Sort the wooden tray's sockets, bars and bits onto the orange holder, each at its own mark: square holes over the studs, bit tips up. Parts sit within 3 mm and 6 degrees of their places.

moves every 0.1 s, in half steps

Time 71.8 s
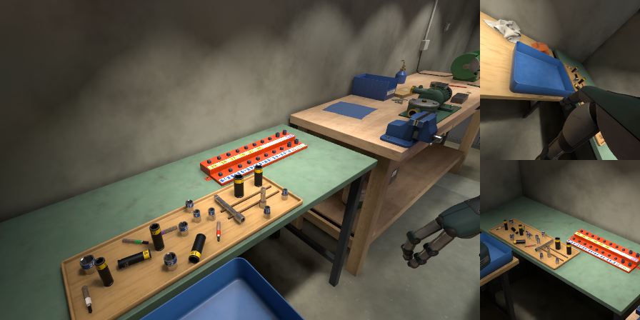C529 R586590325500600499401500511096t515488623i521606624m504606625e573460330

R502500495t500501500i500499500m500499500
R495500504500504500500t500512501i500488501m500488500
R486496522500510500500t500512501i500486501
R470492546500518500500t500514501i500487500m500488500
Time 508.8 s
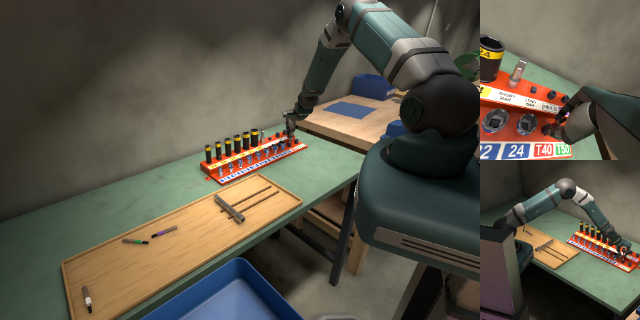C529 R553619520497600500486500599008t515531625i515564625m507545564e573498438

Rt500495500i500503500m500499505
Rt500499500i500499500m500498505
Rm500498504
hold
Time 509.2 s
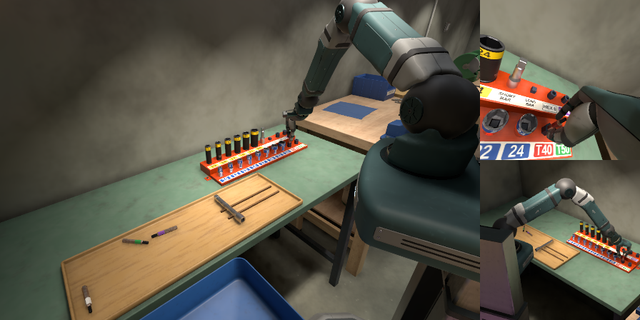C529 R553619520497600500486500599010t515528625i515565626m507542570e573498438

R500496500m500500502
R500490500m500501502
R500486500
R500488498
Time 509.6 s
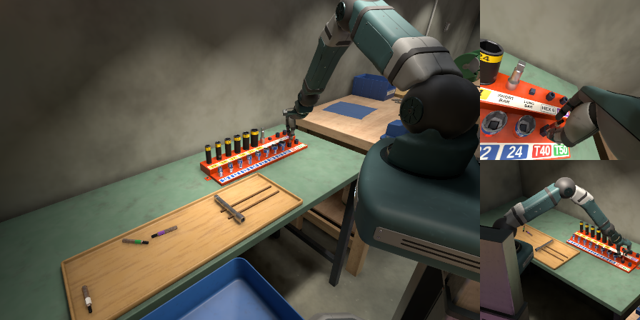C529 R553617520497600500486500599010t515528625i515565626m507542572e573497437

R500494498m499501502
hold
hold
Rt500499500i500502501
Rt500491501i499512502
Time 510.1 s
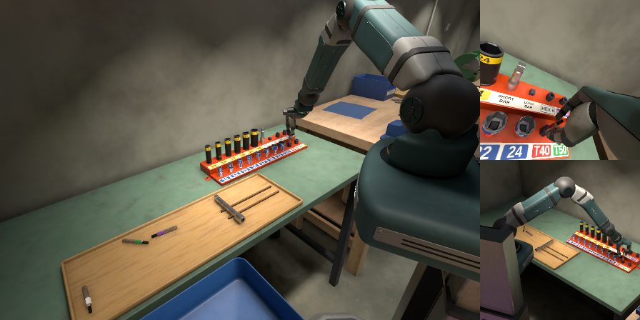C529 R553616520497600500486500599011t515528625i515566626m506543574e573496437

Rt500477501i499524501
Rt501470500i500534498
Rt501471498
Rt500480497i501516497
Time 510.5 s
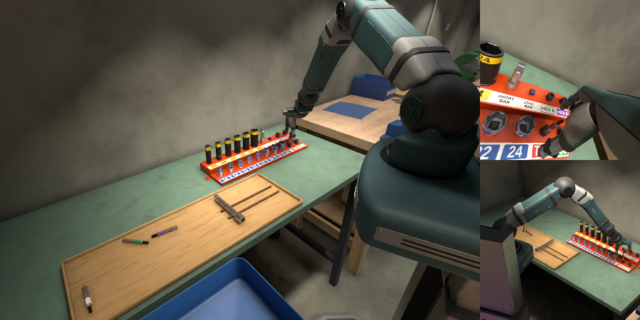C529 R553617520497600500486500599058t516498626i515600626m506543574e573496437

hold
hold
hold
R500480500t500511501i500494501
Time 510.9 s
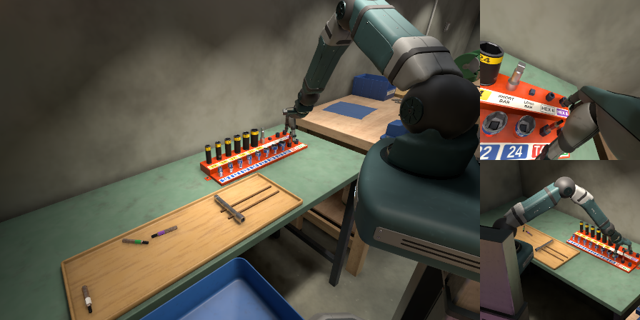C529 R553617520497600500486500599070t515488623i515603625m506543574e573496437

R497462495t500511501i500494501
R483456477500496500500t500507500i500496500
R467464460498492498500t500502500
R458476450498490498500
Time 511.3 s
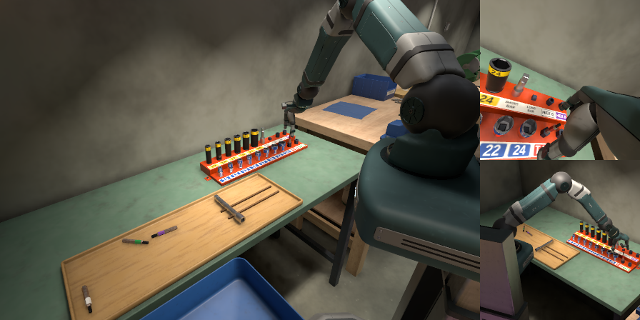C529 R549609516497600499483500599055t515499624i516593627m506543574e572489433

R453486445498490498500t500502500i500507498
R452492443498488498500t500506501i500504499m500500499
R450496443498488498500t499500500i500504498m501500500
R450498443498488498500t500499500
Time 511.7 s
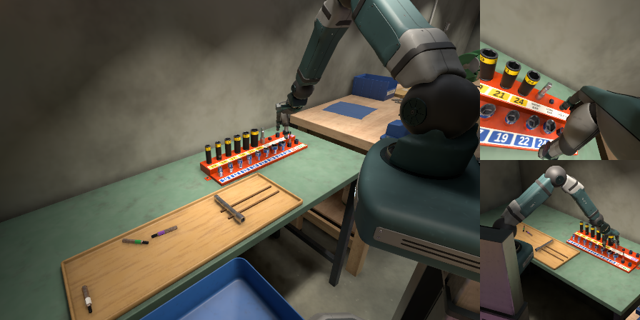C529 R540607504498600498475502597052t515502625i516594627m506543574e567483427

R448500442498488498500m500500501
R445502436498486498500
R440504432498484498500t500499500
R434504425498482498500
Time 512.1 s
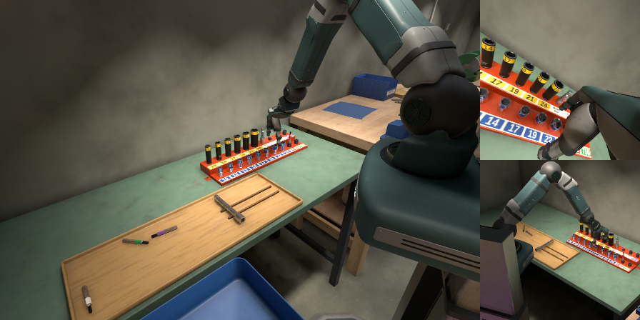C529 R529607491499600496465503593053t515500625i516593627m506543575e562480422

R429504420496480499500t500502500i500506498m500500499
R428504416496478499500t500507501i500502500m500500498
R427504414498478498500t500510501i500498501m500500497
R427504414498476498500m500500497
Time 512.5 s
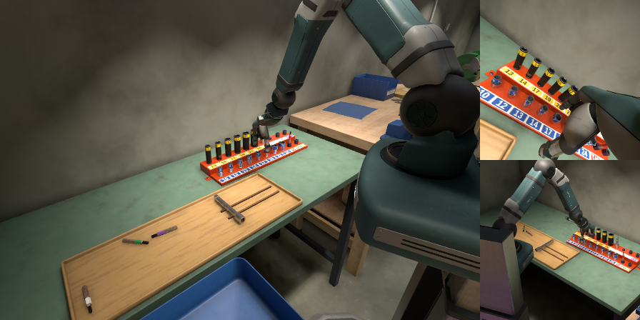C529 R515608474501600495451505587049t515505625i516594627m506543573e554477416

R426504414498476498500t500494499i500503498m500500502
R426504414496476499500
R426506414495476497500
R426504414498476498500
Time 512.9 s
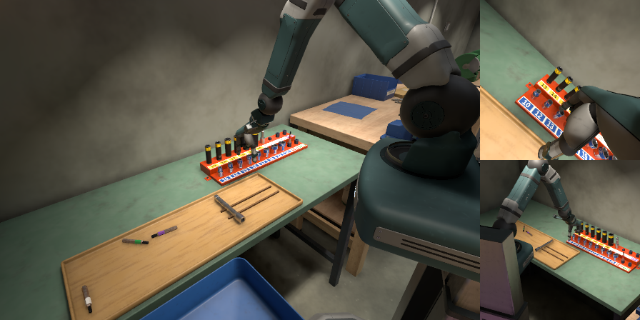C529 R500609456504600493436508577053t515500624i516593627m506543574e546476409

R425504412498474498500
R425504412498474498500
R427504412498476498500t500502500i499507498
R427504412498476498500t500506501i499502500m500500498
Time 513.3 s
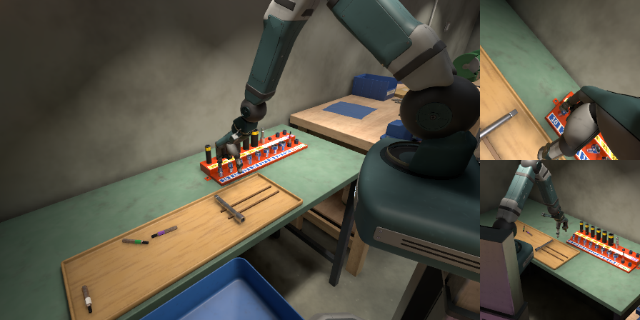C529 R485610439507600493423510563054t515500624i515594627m506543575e538477401

R427504412498474498500t500510501i500498501m500500497
R427504412497474497500m500500497
R427504412498476498500m500500497
R427504412498476498500t500491499i500505498m500500502
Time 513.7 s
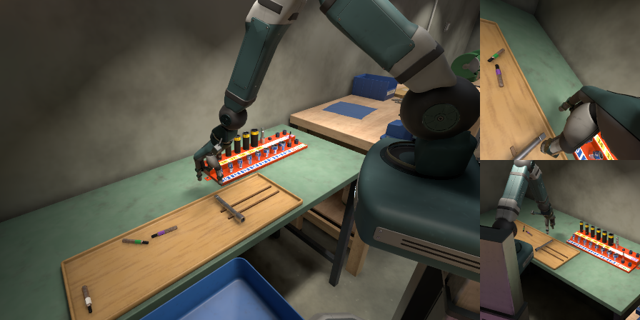C529 R471611421511599493413512548043t515509625i515590628m506543571e531478393

R429504413500476498500t500490499i500507498m500500503
R435504420500478498500i500507498
R441504427500482498500i500505498
R445504430498484498500i500505498
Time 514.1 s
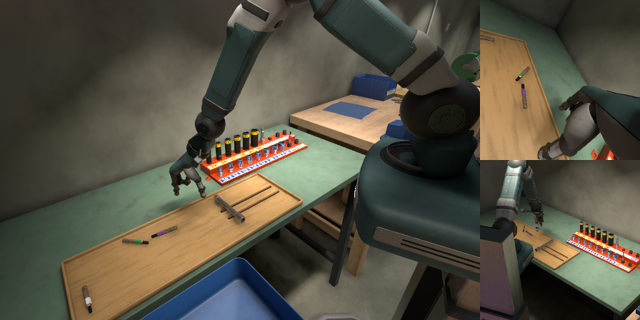C529 R457611405513599495407514534053t515500624i516593627m506543574e524482385

R448506434500486498500i500506498
R451508435500486498500t500504501i500505499
R451510437500486498500t500509501i499500500m500500497
R452514439500486500500t500510501i500497501
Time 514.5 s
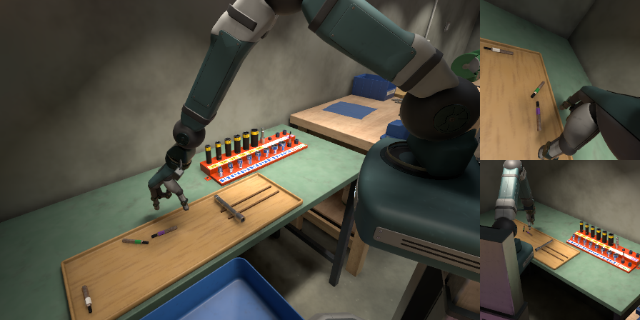C529 R447613392516599496404516523051t515503625i515595627m506543573e519486379

R454520443500486500500m500500497
R462530451500490500500m500500497
R471536463500492500500i500498500m500500497
R485532481500496500500t500490499i500505498m500500504
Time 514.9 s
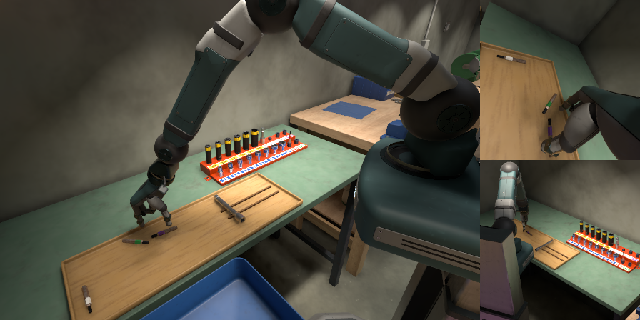C529 R439619382517599497403517515043t515510626i515591628m506544569e513494374

R496522493i500505498
R500512498i500503498
Rt500501500i500501500m500500501
R500500500t500499500i500499500
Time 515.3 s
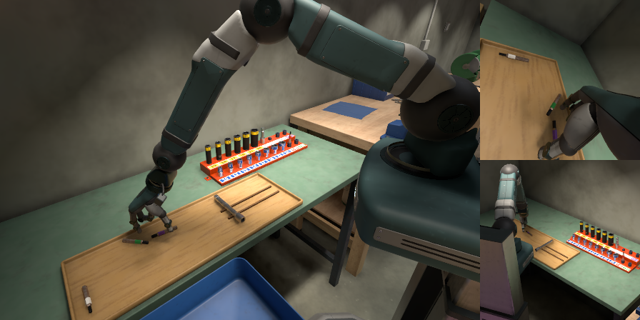C529 R438622381517599497403517515053t515501625i515595626m506543574e512496374

hold
hold
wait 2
R502514500
R502526500
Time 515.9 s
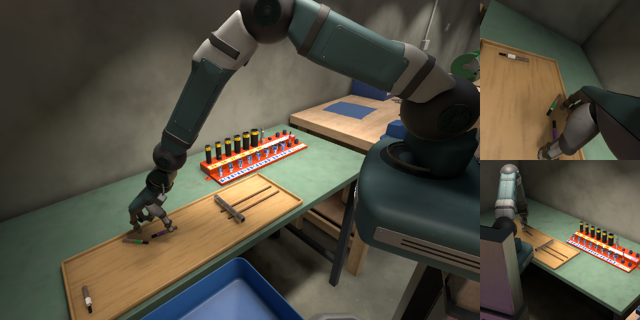C529 R438623381517599497403517515053t515500625i515594626m506543574e511497374

R502530500
R502524498
R502514489500498500500
R499504478500496500500
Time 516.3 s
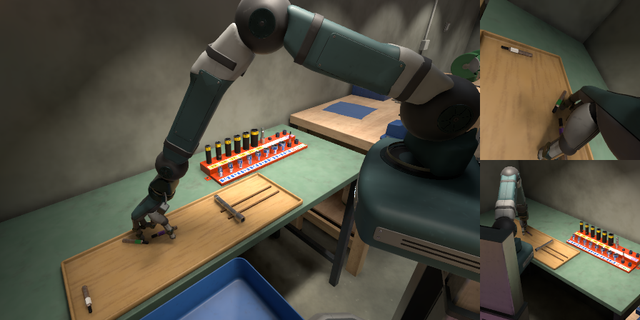C529 R438628380517599497402517514054t515500625i515594626m506543574e510500374

R493498467500494500500
R487498458500492500500
R477500460500492500500
R469500464500492500500
